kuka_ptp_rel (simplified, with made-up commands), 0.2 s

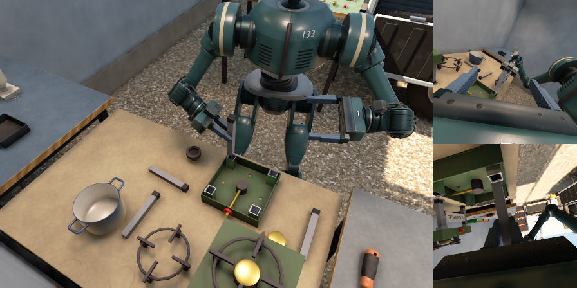R joints 7 30 1 127 -96 83 141, 383 -128 161, 23 85 -47, -97 26 -1, 19. L joints 27 39 -10 118 -64 64 -30, 406 99 306, 9 -99 -7, -97 -10 22, 110. Torso joints 352. Base. Camera 990 -11 803, -65 -17 -74, -24 97 -2

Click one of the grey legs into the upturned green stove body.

R: PTP_REL {A1 0.16, A2 -0.39, A3 -0.40, A4 -0.41, A5 -0.40, A6 0.29, A7 -0.21}
R: GRIP(0.0)
L: PTP_REL {A1 -0.04, A2 -0.01, A3 0.02, A4 -0.02, A5 0.01, A6 0.01, A7 -0.05}
